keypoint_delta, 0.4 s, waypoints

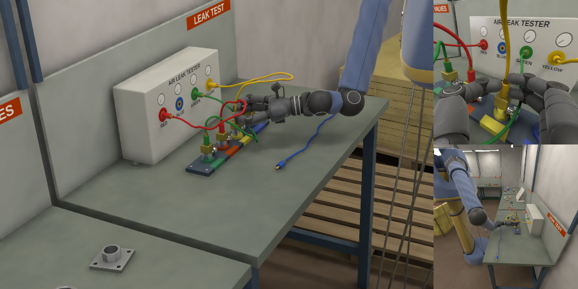R 3 759 1760, -99 11 10, 10 -6 99, 8, tips 0 -17 158, 15 12 159, -15 14 159. Base. Camera 852, -3 44 90, 100 7 0

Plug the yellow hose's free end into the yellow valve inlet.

R501499500501500504500500495t500499499i500504500m500502500 B500500500
